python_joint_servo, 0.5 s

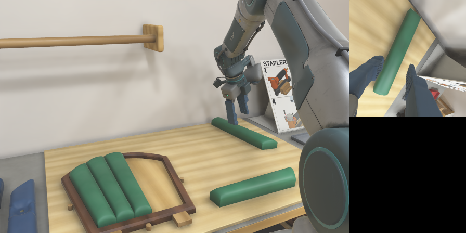R joints 3 52 71 150 -43 -19, 781 -126 103, 27 -36 -89, 52 -72 45, 56. Torso joints 129. Base. Camera -205 245 446, 94 -11 -34, -12 -99 0
arm.servo_j([0.053, 0.902, 1.237, 2.613, -0.757, -0.338])
arm.gripper.move(0.056)
torso.move(0.129)
base.move(0.000, 0.000, 0.000)

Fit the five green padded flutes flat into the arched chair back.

arm.servo_j([0.070, 0.975, 1.136, 2.643, -0.840, -0.258])
